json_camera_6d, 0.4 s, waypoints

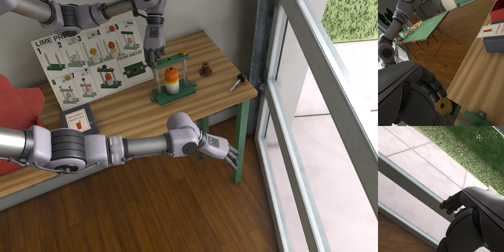R 93 110 1068, 7 64 77, 100 -7 -3, 96, tips 15 -12 123, 26 105 124, 5 106 125, -16 106 122, -40 102 103. L -136 -250 1212, 7 64 77, 13 -77 63, 32, tips 16 -23 124, 23 -70 125, 5 -70 125, -12 -42 56, -27 -39 51. Base. Camera 961, -7 -64 -77
{"right": {"position": [0.093, 0.110, 1.068], "rotation": [-0.040, -0.769, 0.639, 0.997, -0.075, -0.027], "gripper": 0.096, "thumb": [0.015, -0.012, 0.123], "index": [0.026, 0.105, 0.124], "middle": [0.005, 0.106, 0.125], "ring": [-0.016, 0.106, 0.122], "little": [-0.040, 0.102, 0.103]}, "left": {"position": [-0.136, -0.250, 1.212], "rotation": [-0.988, -0.056, 0.143, 0.134, -0.768, 0.627], "gripper": 0.032, "thumb": [0.016, -0.023, 0.124], "index": [0.023, -0.070, 0.125], "middle": [0.005, -0.070, 0.125], "ring": [-0.012, -0.042, 0.056], "little": [-0.027, -0.039, 0.051]}, "base": [0.000, 0.000, 0.000]}

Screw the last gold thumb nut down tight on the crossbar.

{"right": {"position": [0.093, 0.110, 1.068], "rotation": [-0.040, -0.769, 0.638, 0.997, -0.074, -0.027], "gripper": 0.096, "thumb": [0.015, -0.012, 0.123], "index": [0.026, 0.105, 0.124], "middle": [0.005, 0.106, 0.125], "ring": [-0.016, 0.106, 0.122], "little": [-0.040, 0.102, 0.103]}, "left": {"position": [-0.136, -0.250, 1.213], "rotation": [-0.830, 0.467, -0.305, -0.553, -0.618, 0.559], "gripper": 0.032, "thumb": [0.015, -0.023, 0.124], "index": [0.022, -0.070, 0.125], "middle": [0.005, -0.070, 0.125], "ring": [-0.012, -0.040, 0.065], "little": [-0.027, -0.038, 0.058]}, "base": [0.000, 0.000, 0.000]}
